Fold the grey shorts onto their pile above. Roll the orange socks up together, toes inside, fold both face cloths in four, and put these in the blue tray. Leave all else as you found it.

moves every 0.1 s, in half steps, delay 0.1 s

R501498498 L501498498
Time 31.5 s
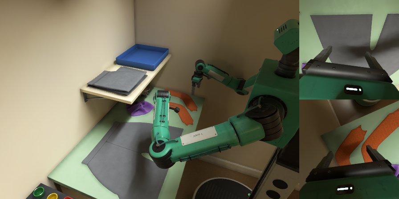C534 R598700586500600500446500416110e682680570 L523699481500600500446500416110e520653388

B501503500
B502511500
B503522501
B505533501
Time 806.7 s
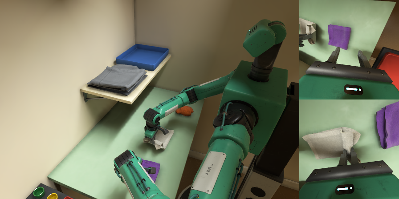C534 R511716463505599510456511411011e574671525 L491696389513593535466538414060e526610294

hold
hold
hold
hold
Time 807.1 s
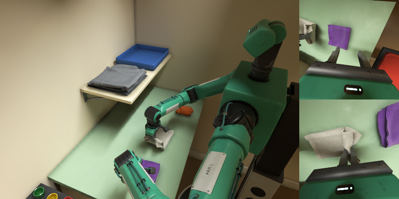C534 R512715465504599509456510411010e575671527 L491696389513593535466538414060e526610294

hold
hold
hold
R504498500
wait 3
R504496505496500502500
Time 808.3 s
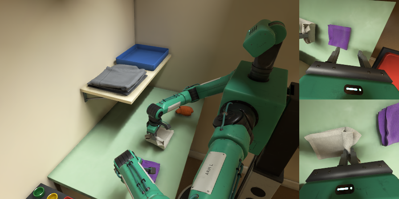C534 R514713467500600503456503410010e578672530 L491696389513593535466538414060e526610294

R515488527483498506500
R516490525482500508500
R516494525483500509500
R515494527483500509500
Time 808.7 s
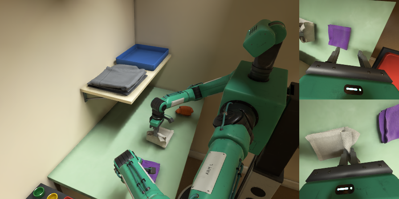C534 R516712473495599491457489411010e586674539 L491696389513593535466538414060e526610294

R515496527483500509500
R515496527482500508500
R515498527481500510500
R515500527481500510500
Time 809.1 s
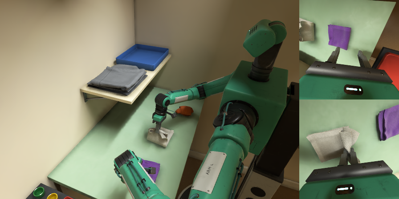C534 R519711479489597478458476413010e596676545 L491696389513593535466538414060e526610294

R515502527481500510500
R516506525480500511500
R516508525480500511500
R516508525481500510500
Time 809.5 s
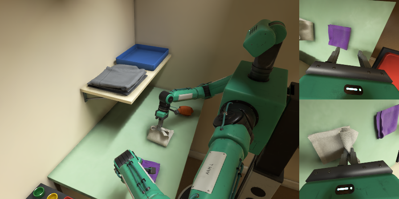C534 R522712484482592464460460417009e609678551 L491696389513593535466538414060e526610294

R514508524481500510500
R514510524480500511500e551504516
R514510524480500511500
R514512524478500510500
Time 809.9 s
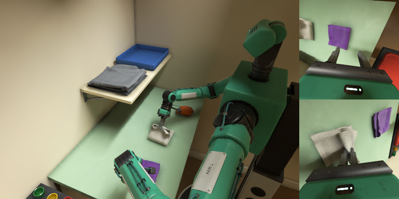C534 R524714489476584452464446424009e620680554 L491696389513593535466538414060e526610294

R513512521478500510500
R513514521481500510500
R511516520481500510500
R511518520480500511500
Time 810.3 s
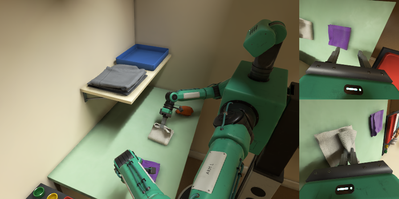C534 R527717494470574440468433433009e631681556 L491696389513593535466538414060e526610294

R511518520480500511500
R511520518481500510500
R509520517482500508500
R506516513484500507500
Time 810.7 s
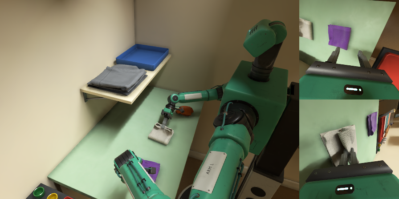C534 R528722498465562430473422444009e639684554 L491696389513593535466538414060e526610294

R507510508490500506500
hold
hold
hold
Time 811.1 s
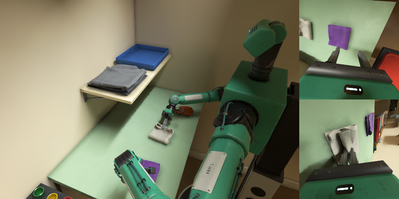C534 R529724499464557426475418449009e642686553 L491696389513593535466538414060e526610294

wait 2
R503498499500500500525
hold
R503498502
hold
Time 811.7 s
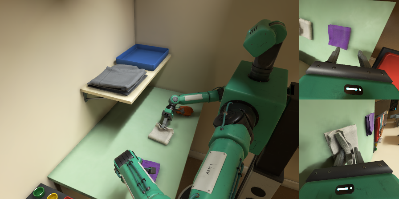C534 R529724499464557426475418449034e641686553 L491696389513593535466538414060e526610294

hold
R502496501
hold
R503496502
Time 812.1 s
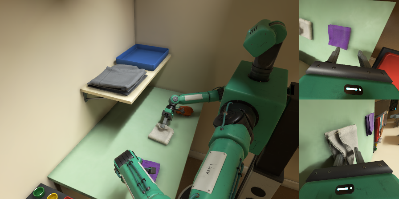C534 R529724499464557426475418449034e642685553 L491696389513593535466538414060e526610294

hold
hold
hold
R504496505
R507496511
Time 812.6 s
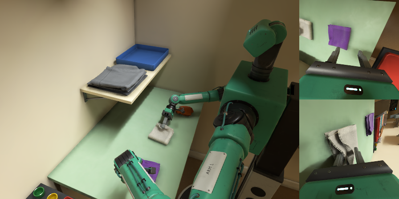C534 R529723500464557426475418449034e642685553 L491696389513593535466538414060e526610294

R511494518
R513492521
R514490524
R514488524
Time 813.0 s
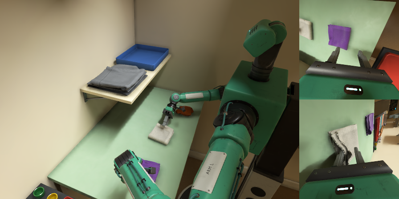C534 R531722503464557426475418449034e643684554 L491696389513593535466538414060e526610294

R513488521503498499500
R513490521504498498500
R512488523506500497500
R512488523506500497500
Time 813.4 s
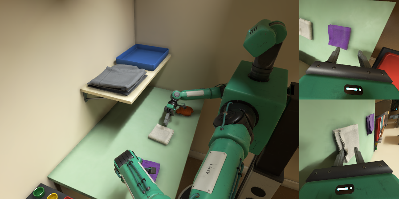C534 R534720508465559427475419447034e646682557 L491696389513593535466538414060e526610294

R512488523506500497500
R513488521506500497500
R513486521508500498500
R513486521506500497500
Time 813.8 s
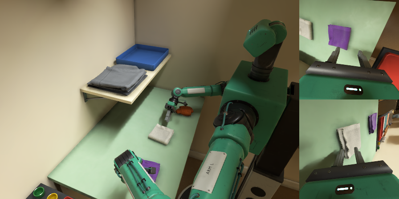C534 R536718513466563430473423443034e647678560 L491696389513593535466538414060e526610294

R511490518504500498500
R507492511503500499500
R504496505503500499500
hold
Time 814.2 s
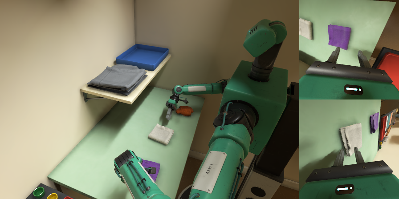C534 R537716516467566433471425440034e648676562 L491696389513593535466537414060e526610294

hold
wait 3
Re497490501 Le494496503
L502500501
R502500501e498486496 Le492490507
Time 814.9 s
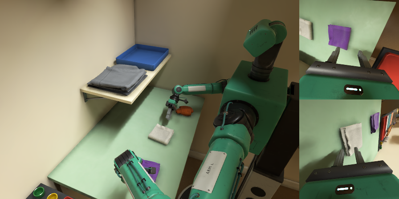C534 R537716516467566433471425440034e648675562 L491696389513593535466537414060e525610294

Re498486492 Le490486506
Re498482492 Le490482506
Re498482492 Le489484507
Re497480489 Le489480507
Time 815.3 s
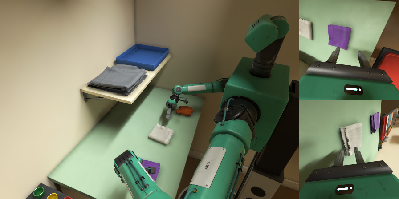C534 R537716516467566433471425440034e648672561 L491696389513593535466538414060e524606295

Re495478488 Le488478509
Re495476488 L503500499e488478509
R502500501e495474488 Le485478510
Re494472487 Le485476510
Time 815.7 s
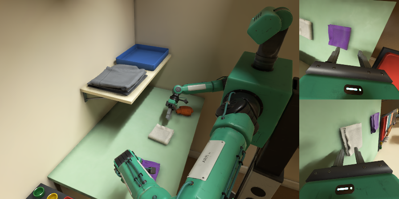C534 R537716516467566433471425440034e648667559 L491696389513593535466538414060e522602297

Re494472487 Le486476513
Re494472487 Le486478513
Re495472485 L503498499e487478511
Re493472484 Le486478513
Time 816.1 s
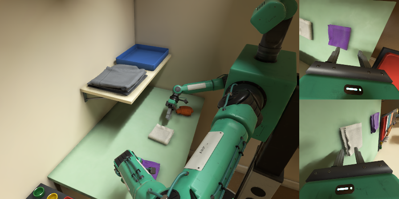C534 R537716516467566433471425440034e647661556 L491696389514593535466538414060e519596299

Re490472485 Le486478513
Re490472485 Le486478513
Re490472485 Le488480514
Re490472485 Le488480514
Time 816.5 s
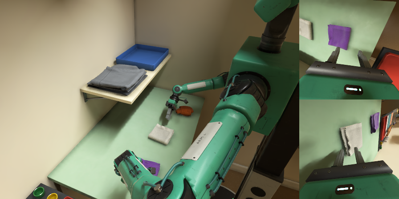C534 R537716516467566433471425440034e645655553 L491696389514593535466538414060e516591301

Re490472485 Le488480514
R503498502e488472484 Le488482514
Re487472483 Le489482515
Re486470485 Le489482515
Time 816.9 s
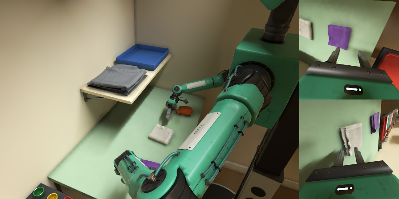C534 R537716516468566433471425440034e644649550 L491696389514593535466538414060e514587304

Re484470484 L503496499e489482515
Re486474485 Le490484513
Re488480489 Le493488512
Re489484491 Le494492510
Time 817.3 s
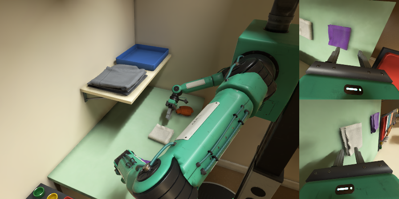C534 R537716516467566433471425440034e641643547 L491696389513593535466538414060e512583307

Re491486492 Le496494507
R502496501 L502496501
Re495494497 Le497496505
hold
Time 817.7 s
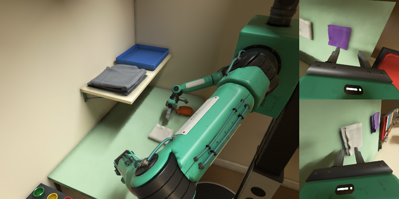C534 R537716516467566433471425440034e640640545 L491696389513593535466538414060e512581308

hold
hold
hold
R509488508505496499540
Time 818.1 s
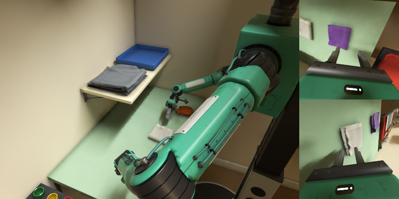C534 R537716516467567433471425440034e639639545 L491696389513593535466538414060e511581308

R517478514512492495540
R525470524518488492540
R533466531525486489540
R538464538528484488525
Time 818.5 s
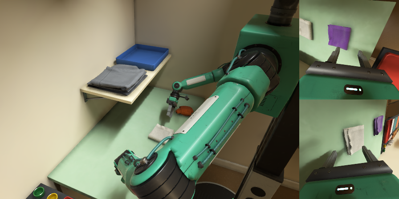C534 R541712520475574438472433431094e641636549 L491696389513593535466538414060e511581308

R540468539528484488500
R542476540526484487500
R544484539525484489500
R545490542527482493500
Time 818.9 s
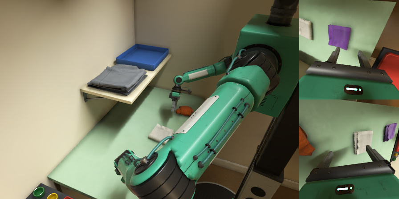C534 R549706528488587453476451416109e644628558 L491696389513593535466538414060e511581308

R548496544529482494500
R552500546528482495500
R554502547527480497500
R556504551527480497500
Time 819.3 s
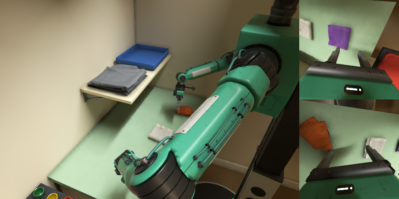C534 R559706538497596471486471405109e648622563 L491696389513593535466538414060e511581308

R560506553527482497500
R561510554527482497500
R561512551527482497500e529472514
R550512541522486499500
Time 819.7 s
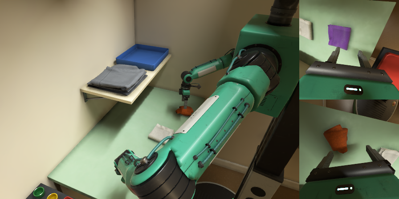C534 R571708549502600490500490400109e655617567 L491696389513593535466538414060e511581308

R535510527514492499500
R520506514507496500500
R507500504503498499500
hold
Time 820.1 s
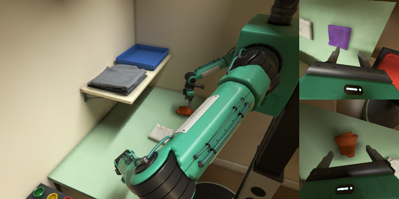C534 R578709554502600500506500400109e659613568 L491696389513593535466538414060e511581309

hold
hold
hold
R502508501500502500500
R500518504499504502500
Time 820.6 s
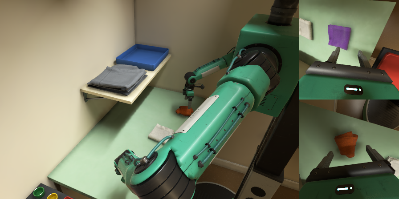C534 R578709554503600500506500400109e659614568 L491696389513593535466538414060e511581309

R499530506500504504500
R499536506500504504500
R501542503501506503500
R502542501501506503500
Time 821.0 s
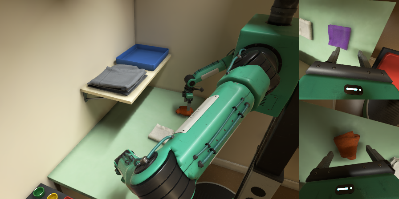C534 R577716555501600499502499400109e658616566 L491696389513593535466538414060e511581309

R502542501
R502542501
R500542500
R502540501
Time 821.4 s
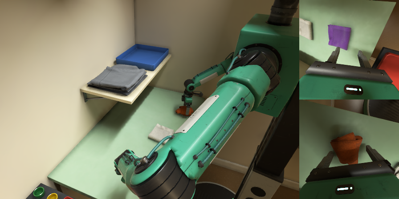C534 R577726555500600500500500400109e656621563 L491696389513593535466538414060e511581309

R501532498
R503522499
hold
hold
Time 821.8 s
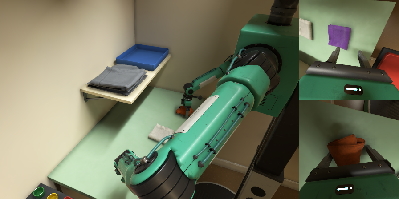C534 R577732555500600500500500400109e654624561 L491696389513593535466538414060e511581309

hold
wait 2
R502500501499500502496
hold
R503498499500500500496
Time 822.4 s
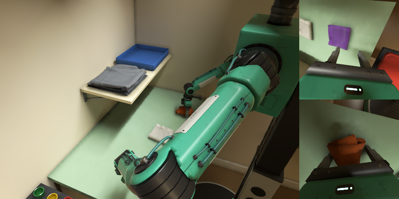C534 R577732556499600499500499400105e654624561 L491696389513593535466538414060e511581309

hold
R503498499500500500496
hold
R502500501500500500496
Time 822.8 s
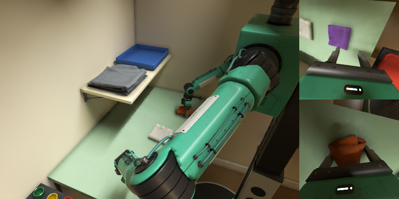C534 R577732555500600499500499400097e654624561 L491696389513593535466538414060e511581309

hold
R501498498500500500496
hold
R503498499500500500496
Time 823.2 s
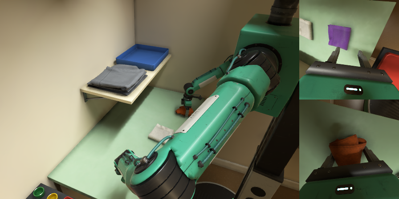C534 R577732555500600499500499400089e654624561 L491696389513593535466538414060e511581309

hold
R502498501500500500496
hold
R500500500502500501496
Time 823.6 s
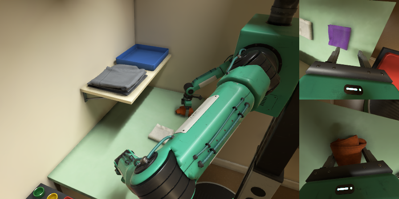C534 R577732556500600499500499400081e654624561 L491696389513593535466538414060e511581309

R501500498
R503498499499500502496
R503498499
R503500499500500500496
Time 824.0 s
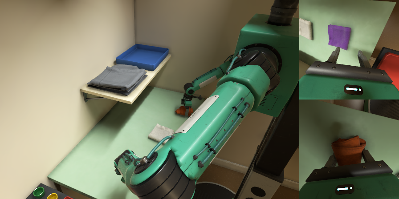C534 R577732556499600500500500400073e654624561 L491696389513593535466538414060e511581309

hold
R502498501500500500496
hold
R502498501500500500496
